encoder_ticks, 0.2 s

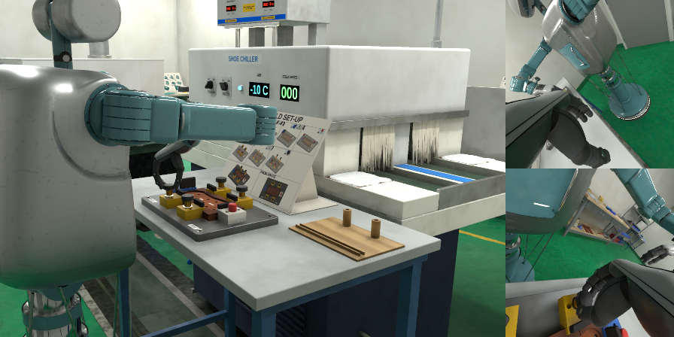R joints 91 16 -90 93 108 -61 -46, 395 56 85, 1 -1 -100, -44 90 -1, 24, tips 15 27 124, 24 66 125, 6 66 125. L joints 89 70 -75 77 122 -106 -101, 419 423 152, 0 0 -100, 43 90 0, 64, tips 15 -7 124, 21 -87 126, 4 -86 125. Torso joints 293. Base. Camera -454 -997 442, 74 64 -23, 66 -75 1
3080,2226,1020,3107,3277,1357,1528,24,15,27,124,24,66,125,6,66,125,3062,2840,1198,2923,3434,837,894,64,15,-7,124,21,-87,126,4,-86,125,293,0,0,2048

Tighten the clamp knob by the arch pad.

3142,2281,939,3236,3127,1518,1885,9,17,42,119,23,59,123,6,57,122,3064,2841,1199,2924,3434,836,896,65,15,-7,124,21,-87,126,4,-86,125,292,0,0,2048
